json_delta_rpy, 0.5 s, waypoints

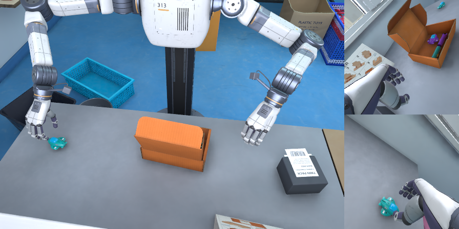R 554 -435 850, 0 1 -100, 98 -20 0, 47, tips 15 16 124, 21 78 126, 4 78 125, -13 78 122, -28 80 110. L 504 327 895, 0 0 -100, -80 61 0, 37, tips 15 -21 124, 21 -73 125, 4 -73 125, -13 -73 122, -27 -76 109. Base. Camera 1093 137 1608, -67 -11 -74, -14 99 -1

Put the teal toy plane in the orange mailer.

{"right": {"position": {"x": 0.2, "y": 3.1, "z": -63.3}, "rotation": {"roll": -0.3, "pitch": -0.2, "yaw": -2.1}, "thumb": {"thumb_x": -0.1, "thumb_y": -0.5, "thumb_z": 0.0}, "middle": {"middle_x": 0.0, "middle_y": -0.1, "middle_z": 0.0}, "ring": {"ring_x": 0.0, "ring_y": -0.2, "ring_z": 0.0}, "little": {"little_x": 0.0, "little_y": 0.1, "little_z": 0.0}}, "left": {"position": {"x": -0.2, "y": 0.8, "z": 0.1}, "thumb": {"thumb_x": 0.2, "thumb_y": -0.6, "thumb_z": 0.0}, "index": {"index_x": 0.0, "index_y": -0.1, "index_z": 0.0}, "middle": {"middle_x": 0.0, "middle_y": -0.1, "middle_z": 0.0}, "ring": {"ring_x": 0.0, "ring_y": 0.1, "ring_z": 0.0}, "little": {"little_x": 0.0, "little_y": 0.7, "little_z": 0.0}}, "base": {"forward": 0.0, "left": -0.1, "turn_left": 0.0}}
